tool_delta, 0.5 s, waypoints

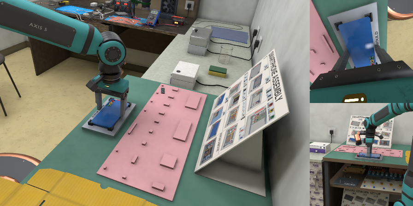R -111 487 674, 0 100 1, -95 0 31, 78. Camera 523, 5 55 83, 100 -9 0

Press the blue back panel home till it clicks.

R500500494500500500500
